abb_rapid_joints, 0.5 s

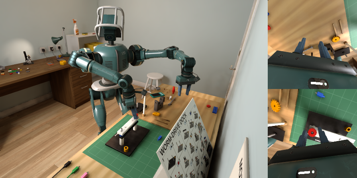R joints 109 20 -122 72 -59 58 -20, 588 -83 117, 14 24 -96, 87 -49 0, 38. L joints 104 35 -103 63 -78 92 13, 582 274 170, -1 1 -100, -25 -97 0, 46. Torso joints 334. Base. Camera 1255 -468 637, -79 44 -42, 47 88 3
T_ROB_R: MoveAbsJ [108.9,19.7,-121.8,71.7,-58.6,57.8,-19.8], vmax, fine, tool0;
T_ROB_R: g_MoveTo 38.1;
T_ROB_L: MoveAbsJ [104.0,35.2,-102.8,63.5,-77.8,91.7,12.6], vmax, fine, tool0;
T_ROB_L: g_MoveTo 45.7;
Set_torso [333.5];
Set_base [0.0,0.0,0.0];

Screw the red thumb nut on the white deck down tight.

T_ROB_R: MoveAbsJ [107.4,7.6,-124.2,56.2,-57.2,75.1,-21.6], vmax, fine, tool0;
